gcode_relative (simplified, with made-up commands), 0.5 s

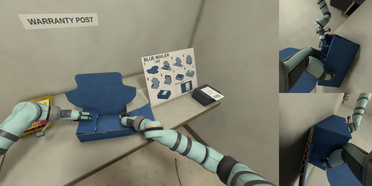R 561 -30 46, 90 0 -43, 4 100 7, 0, tips 11 32 104, 21 41 105, 3 43 104. L 558 172 57, 40 -35 -85, 16 94 -31, 43, tips 13 -13 104, 18 -71 105, 3 -66 105. Base. Head -10 30. Camera 168 -16 520, 76 -15 -64, -18 -98 3

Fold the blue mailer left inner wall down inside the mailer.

T2 G91 G1 X3.0 Y4.2 Z-18.4 A11.2 B-7.3 C5.7 S38.0
T2 M100 (thumb) 0.1 -4.5 0.0
T2 M100 (index) 0.0 -1.9 0.0
T2 M100 (middle) 0.4 -2.0 0.0
